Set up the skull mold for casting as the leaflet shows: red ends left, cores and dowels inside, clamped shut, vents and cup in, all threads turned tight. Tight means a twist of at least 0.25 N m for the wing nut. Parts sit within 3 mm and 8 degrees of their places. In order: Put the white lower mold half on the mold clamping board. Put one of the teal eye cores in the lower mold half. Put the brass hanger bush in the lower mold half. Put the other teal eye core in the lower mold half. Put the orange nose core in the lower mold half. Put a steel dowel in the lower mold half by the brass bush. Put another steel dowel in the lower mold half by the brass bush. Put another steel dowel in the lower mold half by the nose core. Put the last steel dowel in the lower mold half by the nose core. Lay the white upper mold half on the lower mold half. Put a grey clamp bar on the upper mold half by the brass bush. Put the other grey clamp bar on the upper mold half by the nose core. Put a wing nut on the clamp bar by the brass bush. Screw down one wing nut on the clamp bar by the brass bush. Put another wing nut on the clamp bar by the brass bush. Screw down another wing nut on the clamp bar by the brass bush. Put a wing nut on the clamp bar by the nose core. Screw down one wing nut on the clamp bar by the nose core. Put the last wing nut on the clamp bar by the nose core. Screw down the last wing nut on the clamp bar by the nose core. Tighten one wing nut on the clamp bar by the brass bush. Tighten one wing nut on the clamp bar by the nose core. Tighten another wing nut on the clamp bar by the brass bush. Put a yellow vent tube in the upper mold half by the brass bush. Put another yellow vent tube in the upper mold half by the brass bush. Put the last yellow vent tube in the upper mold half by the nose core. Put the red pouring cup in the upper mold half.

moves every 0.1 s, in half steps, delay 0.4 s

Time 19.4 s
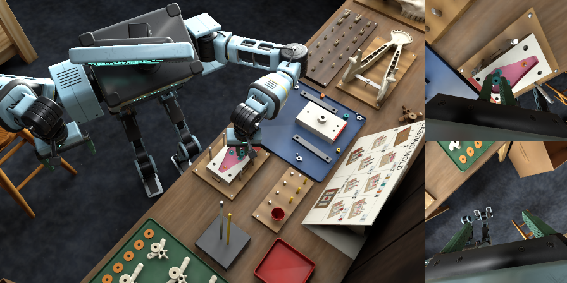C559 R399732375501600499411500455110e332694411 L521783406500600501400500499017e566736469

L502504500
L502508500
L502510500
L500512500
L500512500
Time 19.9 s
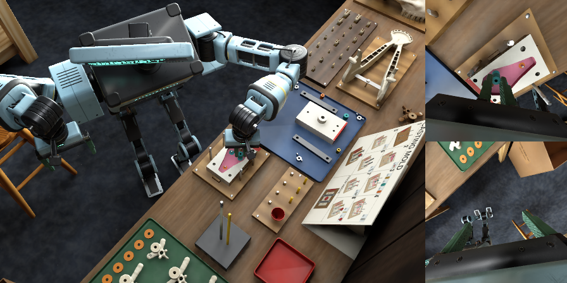C559 R399732375501600499411501455110e332694411 L521784406500600501400500499017e566736469

L500512500
L500512500498500500500e501496504
L500508500e500498502
L500506500e500504498
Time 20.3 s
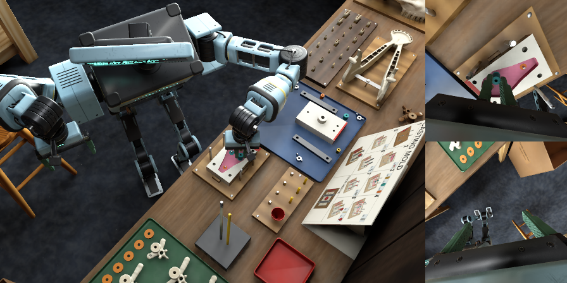C559 R399732375501600499411501455110e332694411 L521786406500600501400500499017e566737469

Le500504498
hold
hold
L500500500
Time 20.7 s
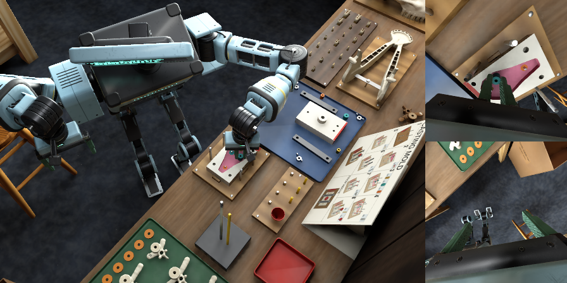C559 R399732375501600499411501455110e332694411 L521787406500600500400500499017e566737469

hold
hold
hold
L500500500500500500510
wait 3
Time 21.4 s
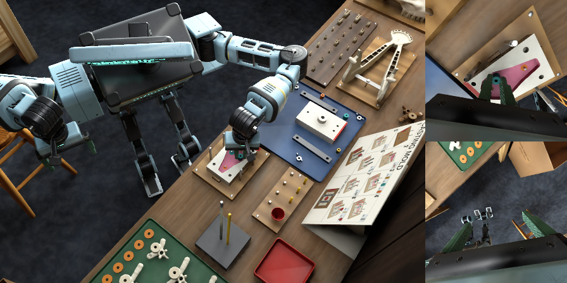C559 R399732375501600499411501455110e332694411 L521787406500600500400500499017e566737469

L500496500
L500488500
L502474500
L508452500
L517434503500500500497
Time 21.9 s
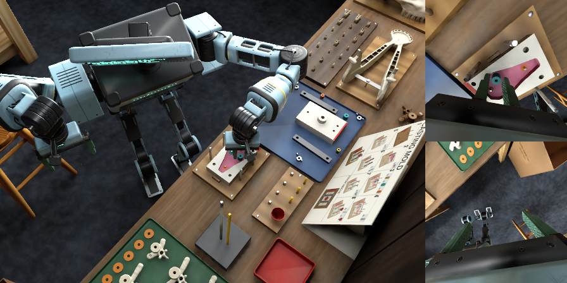C559 R399732375501600499411501455110e332694411 L521787406500600500400500499027e566737469

L529428504
L546440506502498500500
L567464508502494500500e511488532
L588490510500490500500e517500541
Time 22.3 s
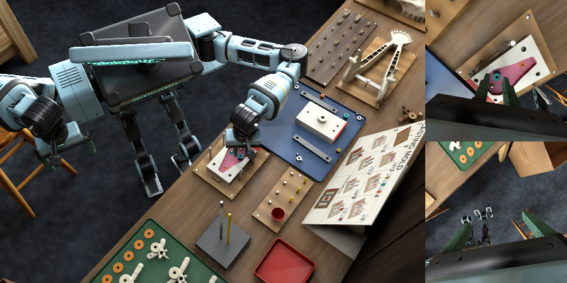C559 R399732375501600499411501455110e332694411 L522779406500600500400500499027e566733470

L601512513500488500500e520512545
L607524514500486500500
L609526513500486500500
L609528513500484498500
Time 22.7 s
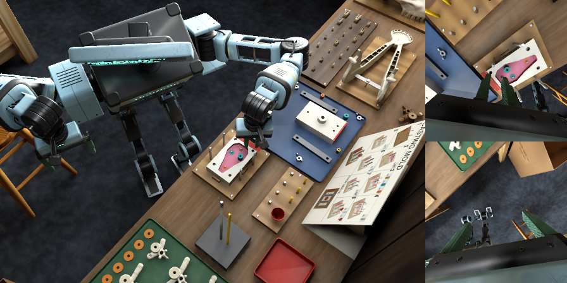C559 R399732375501600499411501455110e332693411 L537769408500600500400500495024e568731477

L610528515500484498500
L609528513500484498500e507510525
L609528513500484500500
L609528513500484500500
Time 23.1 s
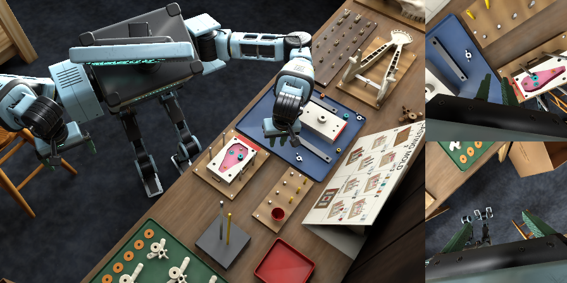C559 R399732375501600499411501455110e332694411 L560774411500600500401500484024e572736485

L609530513502486498500
L609528511500488498500
L603528511500490498500
L590528511500492498500
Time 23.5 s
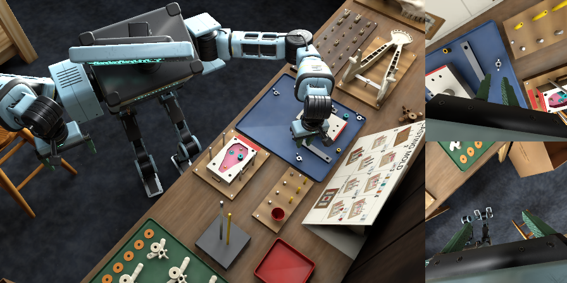C559 R399732375501600499411501455110e332693411 L581779413499600500403499474024e573739489

L565526507e495502478
L539518502
L516508499
L504502499
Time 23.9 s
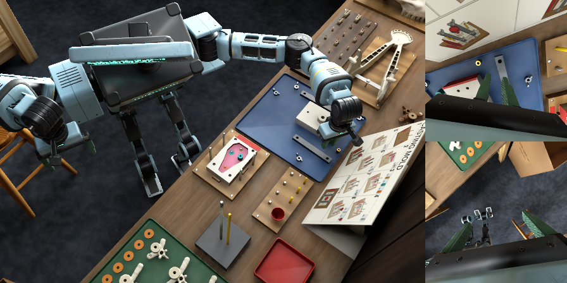C559 R399732375501600499411501455110e332693411 L606786416499600501406500465024e573742485

hold
hold
L500514498
L501526496
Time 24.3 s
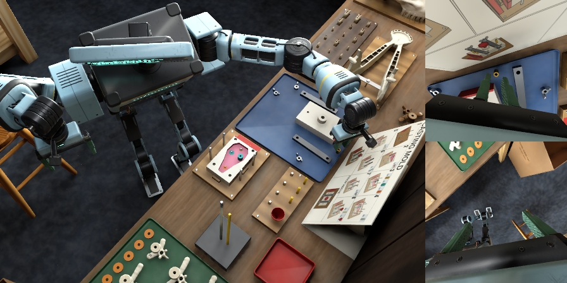C559 R399732375501600499411501455110e332694411 L611789417500600501406500465024e572742483

L502530498
L500524498
L500514500
L500506500
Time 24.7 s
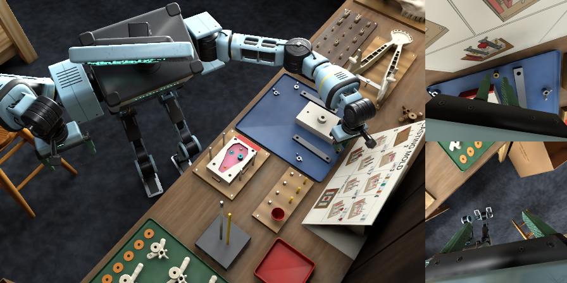C559 R399732375501600499411501455110e332694411 L611792416500600500406500465024e572743483

hold
hold
L500500500498500500476
hold
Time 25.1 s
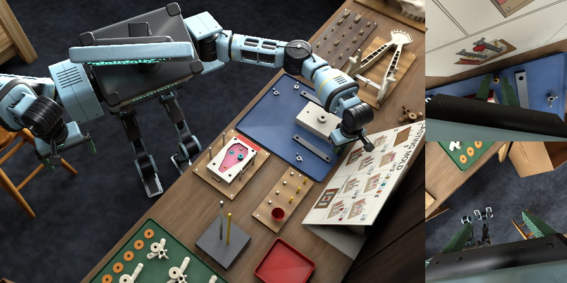C559 R399732375501600499411501455110e332694411 L611795416500600500406500465024e573745483

L500500500500500500500
hold
L500498500
L500490500
L496480501
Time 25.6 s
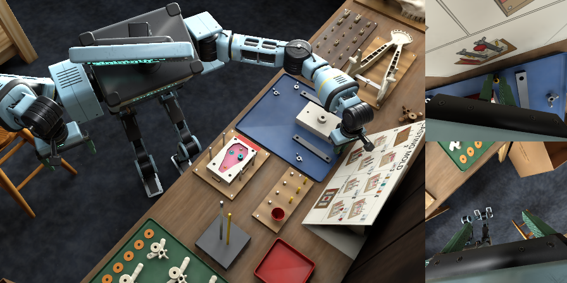C559 R399732375501600499411501455110e332694411 L611795416500600500406500465011e573745483

L481470498
L463462498
L440456498
L422454500
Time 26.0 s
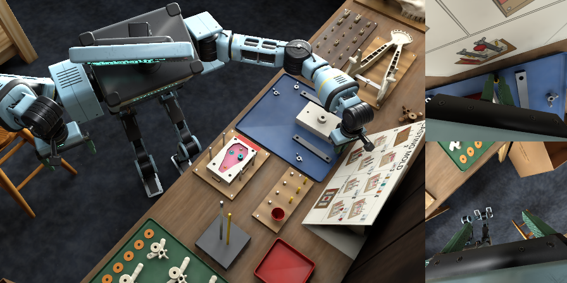C559 R399732375501600499411501455110e332694411 L611794416500600500406500465011e573744483

L408466499e504484526
L395480498e503488522
L389490497e501490516
L387492498
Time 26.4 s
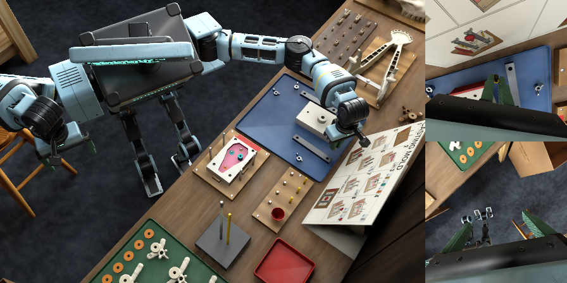C559 R399732375501600499411501455110e332694411 L599784416501600500406500465011e574741488

L387492498
L387494498
L387494496
L385496496e492486471
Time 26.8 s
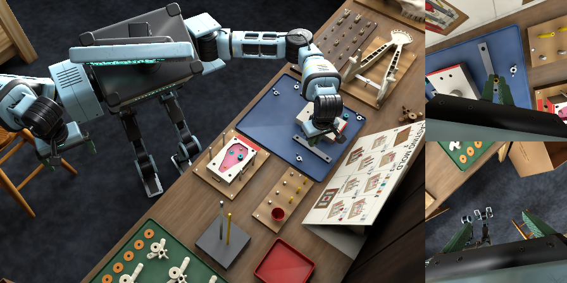C559 R399732375501600499411501455110e332694411 L579781416501600500406501465011e574739492

L385500496
L389502497
L391508497
L399514497
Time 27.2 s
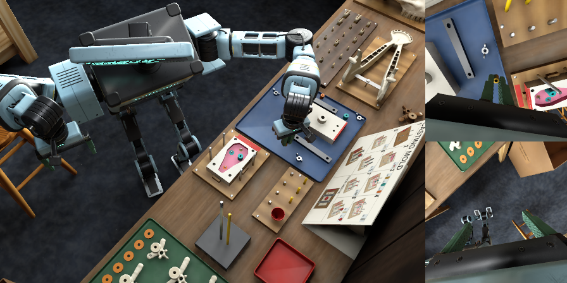C559 R399732375501600499411500455110e332694411 L555779415501600500406501465011e573737489

L424516498e486492462
L451514500
L475508499
hold
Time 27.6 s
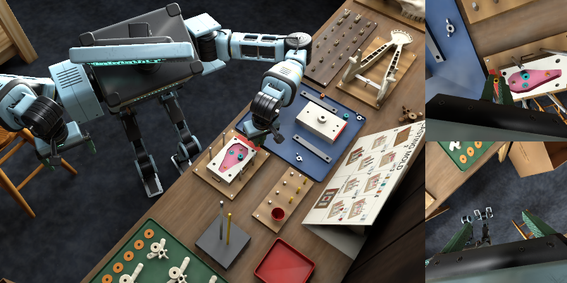C559 R399732375501600499411500455110e332694411 L531780415501600500406500465011e570736480

L500500500
hold
L500502500
L502504500
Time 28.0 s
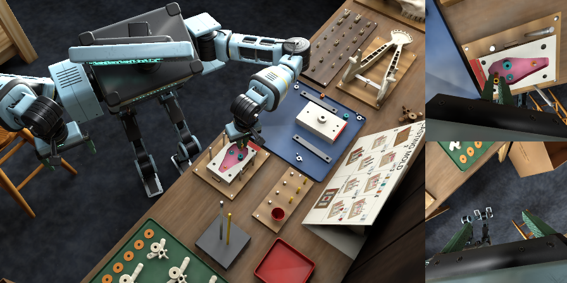C559 R399732375501600499411500455110e332693411 L522783415500600500406500465011e569735476

L502508500
L502510500
L500512500
L500512500
L500512500
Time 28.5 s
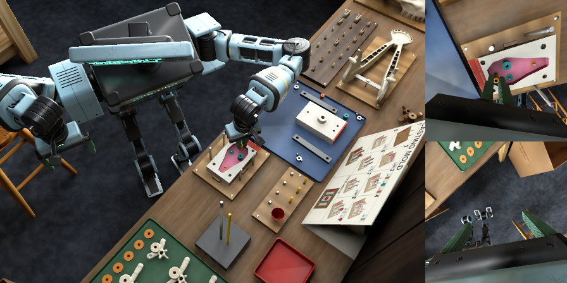C559 R399732375501600499411501455110e332693411 L522783415500600500406500465011e569736476

L500512500
L500512500
hold
hold
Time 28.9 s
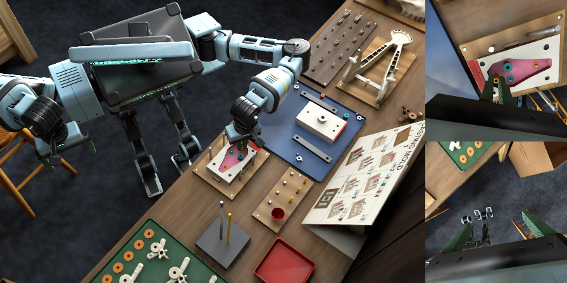C559 R399732375501600499411501455110e332693411 L522786415500600500406500465011e569737476

L500500500
hold
hold
hold
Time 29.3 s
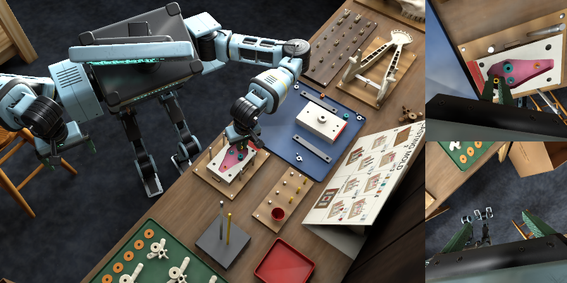C559 R399732375501600499411501455110e332693411 L522787415500600500406500465011e570737476

hold
hold
L500500500500500500510
L500500500500500500509
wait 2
L500496500
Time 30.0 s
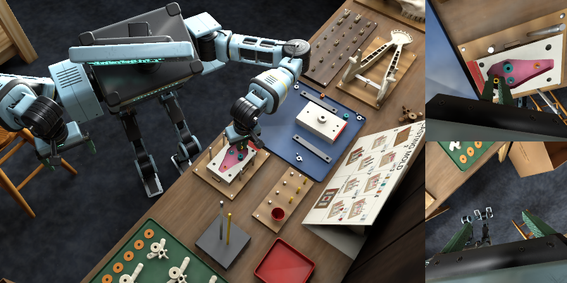C559 R399732375501600499411501455110e332693411 L522787415500600500406500465011e569737476

L500484500
L513474505
L540474514
L567476527500500500511
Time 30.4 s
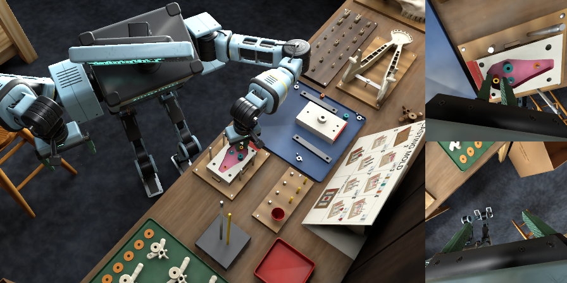C559 R399732375501600499411501455110e332693411 L522787415500600500406500465020e569737476

L590480536
L603486541e520508582
L607490542e515510579
L607492542e510508576
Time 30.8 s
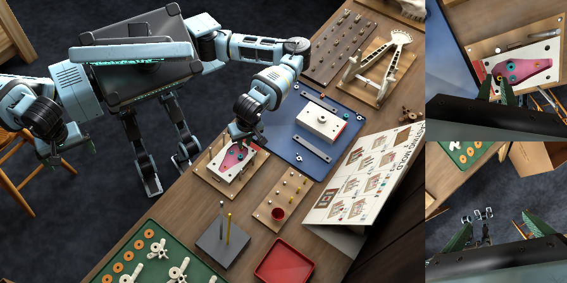C559 R399732375501600499411501455110e332693411 L530781418500600500406500465026e572736483

L605494543
L607498542
L607502542
L607504542
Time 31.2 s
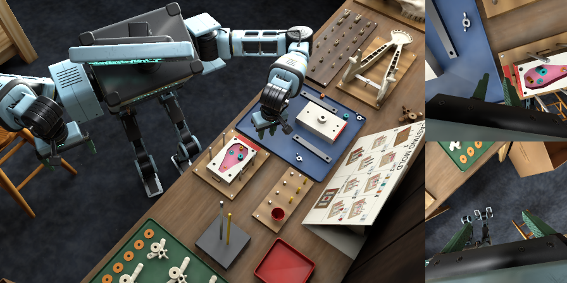C559 R399732375501600499411501455110e332694411 L553779427500600500406499465031e575738500

L605506543
L605508541
L607512540e497504523
L607514542e497500517
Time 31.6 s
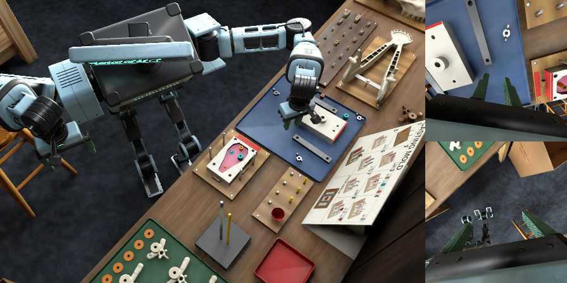C559 R399732375501600499411501455110e332694411 L573779435500600500406500465031e576742511

L607516542
L603520541
L600524538
L587526533
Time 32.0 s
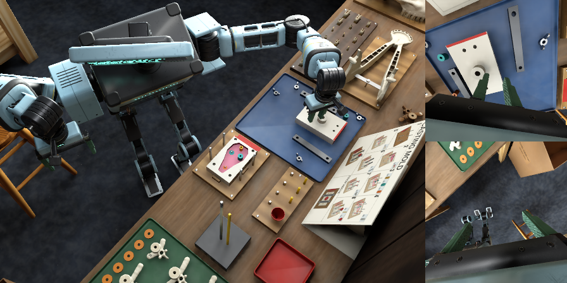C559 R399732375501600499411501455110e332693411 L599781445499600500406499465031e575743516

L562524521
L535518511
L515508503
hold
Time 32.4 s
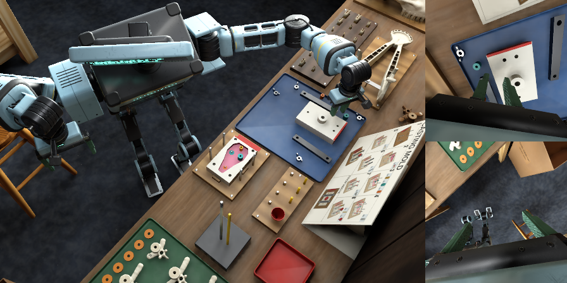C559 R399732375501600499411501455110e332693411 L620786453499600500406499465031e575745515

hold
hold
hold
L502514498
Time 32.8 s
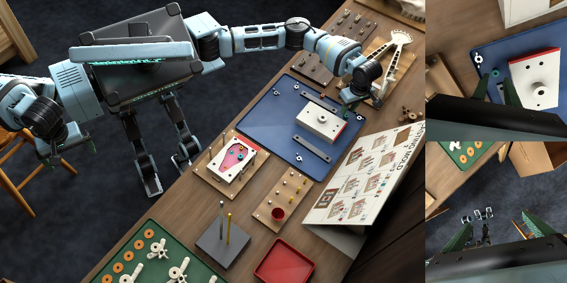C559 R399732375501600499411501455110e332693411 L625788455500600500406500465031e576745513

L503530497
L504534499
L502528500
L500516500
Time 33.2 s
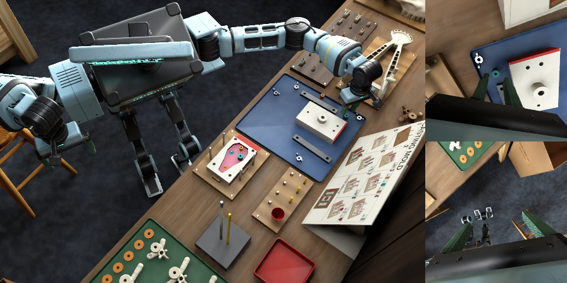C559 R399732375501600499411501455110e332693411 L625789454500600500406500465031e576745513

hold
hold
L500500500500500500469
hold
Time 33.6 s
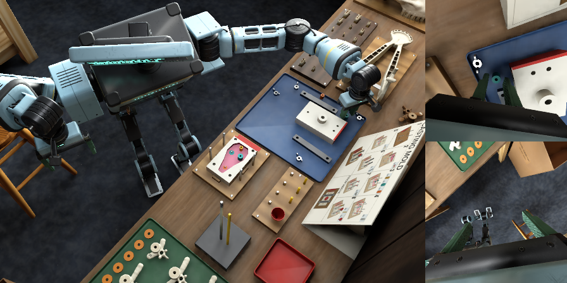C559 R399732375501600499411501455110e332693411 L625795454500600500406500465031e576747513

hold
hold
L500498500
L500490500
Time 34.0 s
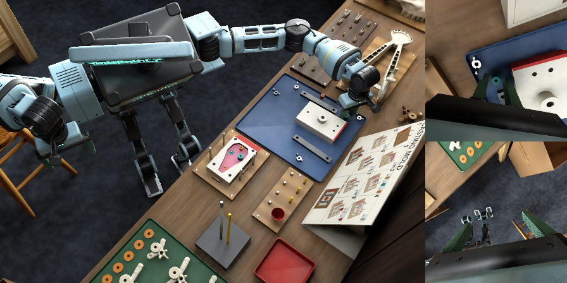C559 R399732375501600499411501455110e332693411 L625795454500600500406500465017e576747513

L498480498
L489466496e500486502
L478456491e501484504
L457450483e495484507
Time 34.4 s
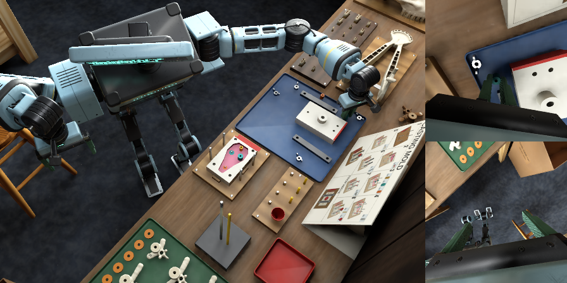C559 R399732375501600499411501455110e332693411 L625794454500600500406500465017e576747513

L435452475
L418458469
L406470463
L399484460
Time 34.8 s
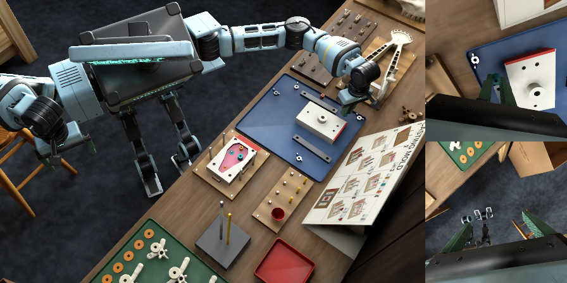C559 R399732375501600499411500455110e332693411 L618784451501600500406501465017e575744514

L397496461
L397500461e500494490
L397502459e500490482
L395502459e501488475
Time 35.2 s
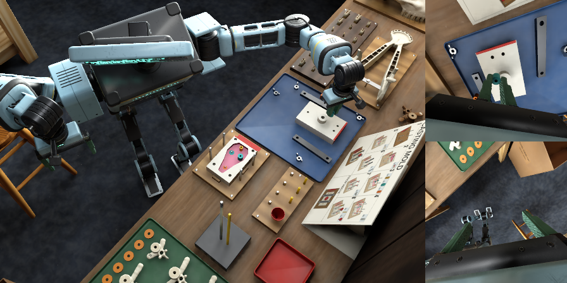C559 R399732375501600499411501455110e332693411 L601779445501600500406501465017e575743516

L395502461
L397500459
L397502459
L397500461
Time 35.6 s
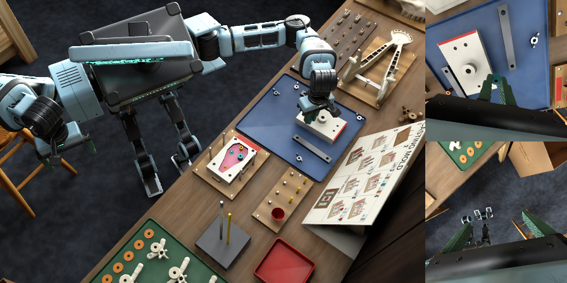C559 R399732375501600499411500455110e332694411 L576779436501600500406501465017e575742512

L397500461
L397500459e492482436
L399500460e487480429
L399500460e482480424
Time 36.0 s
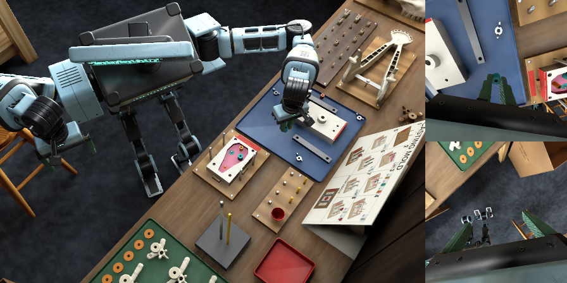C559 R399732375501600499411500455110e332693411 L554779428501600500406501465017e575740502

L397504461e477482421
L402506462
L411512466
L435516475
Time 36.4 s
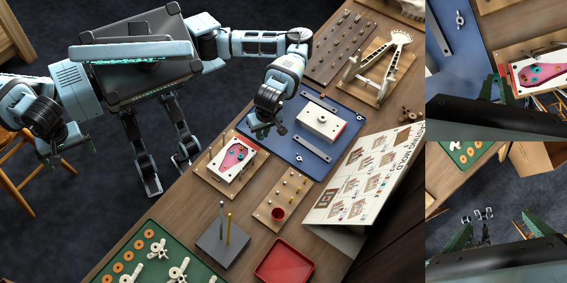C559 R399732375501600499411500455110e332693411 L532779419500600500406500465017e572736486

L460518484
L482512494
hold
L500500500
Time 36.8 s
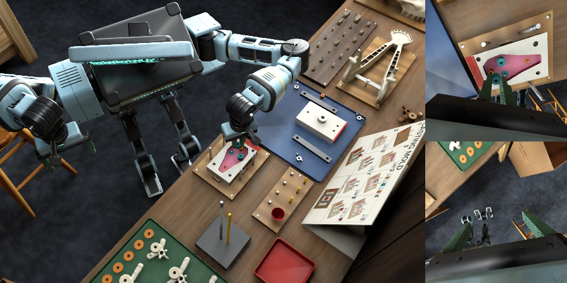C559 R399732375501600499411500455110e332693411 L515782413500600500406500465017e567734471

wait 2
L502504500
L502508500
L502510500
L500510500
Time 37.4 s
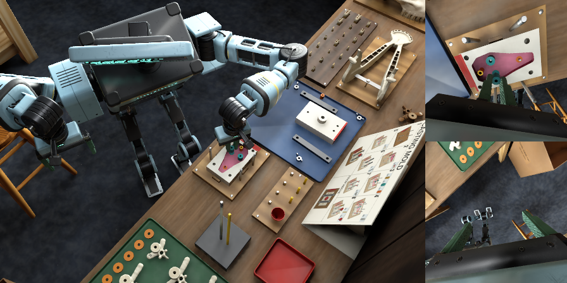C559 R399732375501600499411501455110e332693411 L513783412500600500406500465017e566735469

L500510500
L500510500
L500508500
L500508500
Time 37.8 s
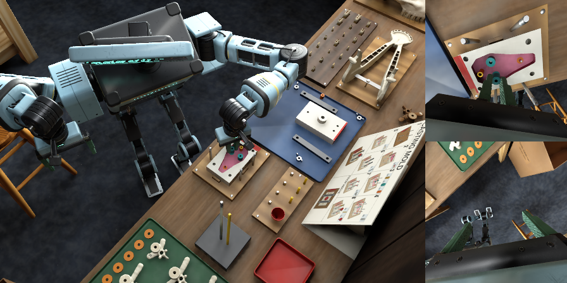C559 R399732375501600499411501455110e332693411 L514785412500600500406500465017e566736469

L500508500
L500508500
L500508500
hold
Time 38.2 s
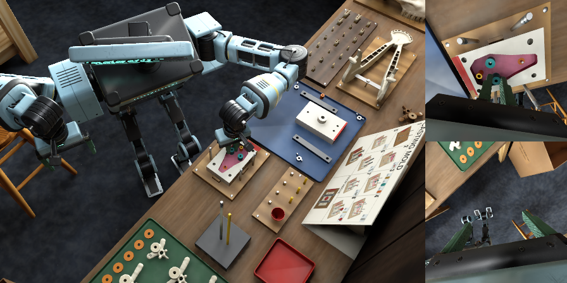C559 R399732375501600499411501455110e332693411 L514787412500600500406500465017e566737469

L500500500
hold
hold
hold
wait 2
